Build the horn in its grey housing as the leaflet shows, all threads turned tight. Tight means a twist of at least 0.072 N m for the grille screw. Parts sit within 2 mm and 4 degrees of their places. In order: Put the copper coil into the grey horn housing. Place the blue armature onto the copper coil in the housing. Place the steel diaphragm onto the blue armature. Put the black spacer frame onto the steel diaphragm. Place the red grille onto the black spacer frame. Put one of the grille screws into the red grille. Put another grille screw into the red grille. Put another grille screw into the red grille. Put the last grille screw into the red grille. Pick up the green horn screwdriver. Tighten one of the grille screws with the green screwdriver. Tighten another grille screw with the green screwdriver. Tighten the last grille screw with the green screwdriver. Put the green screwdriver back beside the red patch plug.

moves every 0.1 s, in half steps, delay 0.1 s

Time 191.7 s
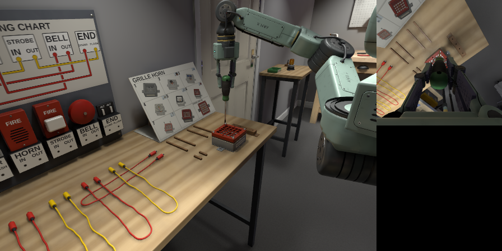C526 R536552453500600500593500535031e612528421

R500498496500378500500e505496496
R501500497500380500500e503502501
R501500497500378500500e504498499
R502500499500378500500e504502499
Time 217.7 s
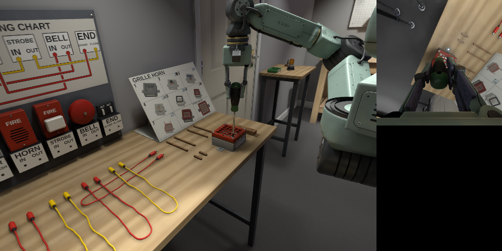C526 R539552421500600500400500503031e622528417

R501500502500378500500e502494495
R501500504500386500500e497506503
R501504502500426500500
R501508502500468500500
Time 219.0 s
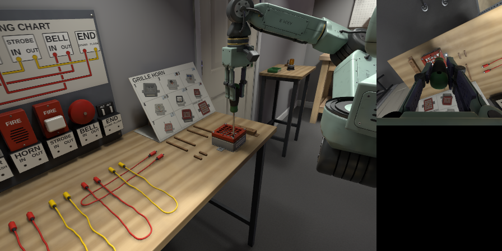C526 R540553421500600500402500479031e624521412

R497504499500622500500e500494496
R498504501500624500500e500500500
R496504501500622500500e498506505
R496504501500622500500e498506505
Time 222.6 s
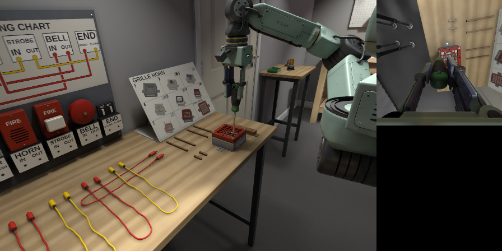C526 R539552421500600500422500562031e622528417

R503498501500378500500e503498497
R503500501500378500500e501498497
R501498504500378500500e502500499
R501500504500378500500e501502502
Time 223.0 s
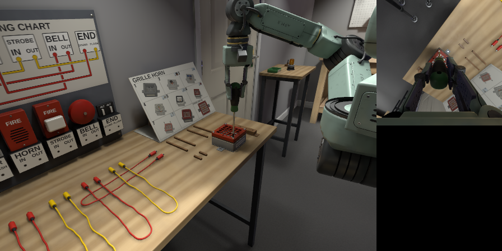C526 R539552421500600500402500481031e622527416

R501500504500388500500e499502503
R501504502500426500500e501502502
R500508500
R500508500502494499500
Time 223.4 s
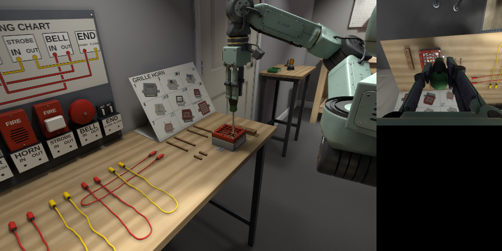C526 R540553422500600500433500426031e622528417

hold
R500504500500500500500
hold
R500504500500508500500
R499504498500548500500
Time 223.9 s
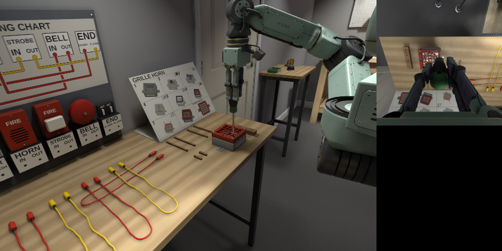C526 R540553421500600500432500426031e622528417

R499504498500592500500e519448460
R499504498500618500500e516454464
R497504497500622500500e504480483
R497504499500622500500e497498499
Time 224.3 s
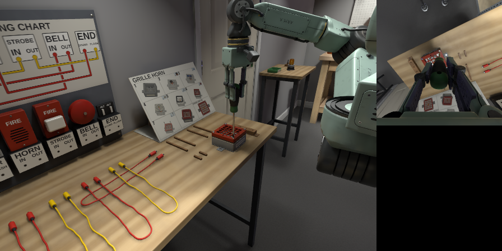C526 R540553421500600500402500478031e625521411

R497504499500626500500e498500501
R497504499500626500500e501502502
R496504500500622500500e498500501
R496504501500622500500e498498501
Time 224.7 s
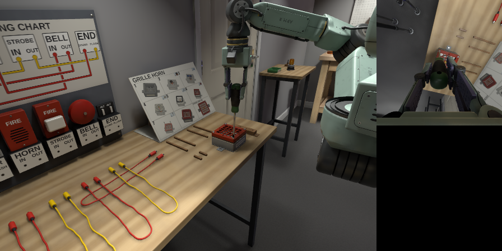C526 R539553421500600500420500560031e624520411

R496504501500624500500e500500500
R496504501500624500500e501502502
R496504501500622500500e501502502
R499504503500622500500e501502502
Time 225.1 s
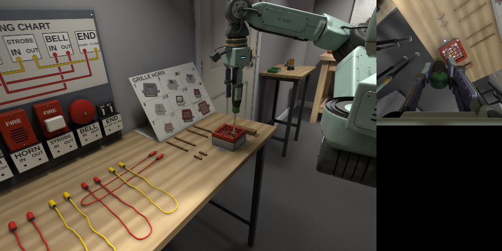C526 R538553421500600500492500600031e623520411

R499504503500624500500e501504502
R499504503500622500500e502502499
R499504503500622500500e500502500
R499504503500622500500e501504502
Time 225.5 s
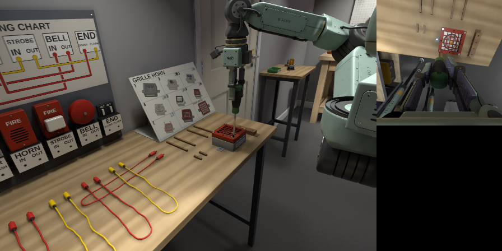C526 R538553422500600500577500563031e623520411

R501504504500626500500e501504502
R501504504500624500500e503504501
R501504502500622500500e504502500
R501504502502620499500e504500499
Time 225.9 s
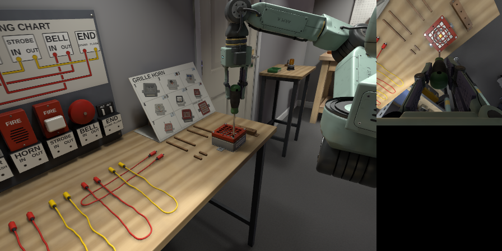C526 R539553422500600499600500492031e624520411

R503504501502614499500e503498497
R503500501500578500500
R500496500500526500500e499502503
R498494501502460499500
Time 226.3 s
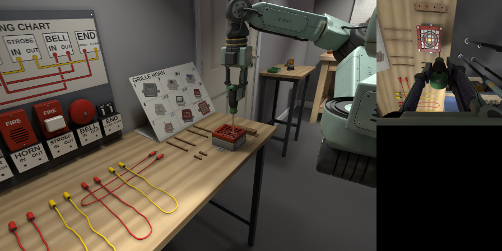C526 R539553422500600499575500434031e624520411

R497496499502410499500
R497500499500382500500e484544535
R497502499500378500500e487530522
R497500499500378500500e495510509
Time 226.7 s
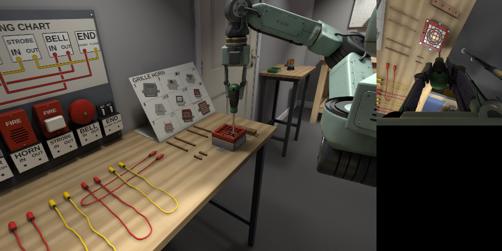C526 R539552422500600500600500502031e621528417

R497498497500380500500e498500501
R499500498500378500500e503494497
R501500497500380500500e501498497
R501500497500380500500e502500499
